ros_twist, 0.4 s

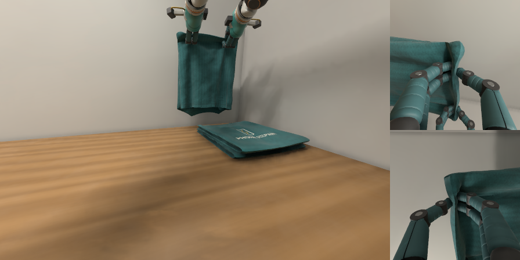R 876 -139 402, 98 13 -17, -17 -2 -99, 3, tips 0 -10 143, 12 9 144, -12 9 144. L 822 17 402, 98 13 -17, 17 1 98, 4, tips 0 10 143, 12 -11 145, -12 -12 145. Base. Head 0 15. Camera 192 -1 181, 97 0 -26, 0 -100 0

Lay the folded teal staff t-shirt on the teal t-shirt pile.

right_twist: {linear: {x: 0.000, y: 0.000, z: 0.000}, angular: {x: 0.00, y: 0.00, z: 0.00}}
right_gripper: {position: 0.000}
right_thumb: {thumb_x: 0.000, thumb_y: 0.000, thumb_z: 0.000}
right_index: {index_x: 0.000, index_y: 0.000, index_z: 0.000}
right_middle: {middle_x: 0.000, middle_y: 0.000, middle_z: 0.000}
left_twist: {linear: {x: 0.000, y: 0.000, z: 0.000}, angular: {x: 0.00, y: 0.00, z: 0.00}}
left_gripper: {position: 0.000}
left_thumb: {thumb_x: 0.000, thumb_y: 0.000, thumb_z: 0.000}
left_index: {index_x: 0.000, index_y: 0.000, index_z: 0.000}
left_middle: {middle_x: 0.000, middle_y: 0.000, middle_z: 0.000}
cmd_vel: {linear: {x: 0.061, y: -0.112}, angular: {z: -0.008}}
head: {pan: 0.00, tilt: 0.00}
